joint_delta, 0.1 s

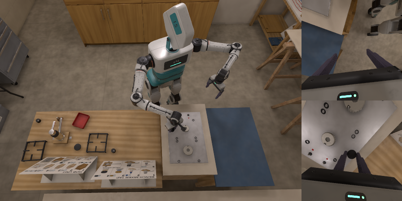R joints 87 34 -84 76 87 -93 35, 553 -214 953, 0 0 -100, 13 -99 0, 38. L joints 94 59 -89 118 94 -93 -26, 399 250 977, 0 0 -100, -100 -9 0, 120. Torso joints 385. Base. Camera 892 -525 2258, -44 18 -88, 40 92 -2

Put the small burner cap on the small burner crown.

R509412509438496489525490 L500501501500501500499500 B500500500
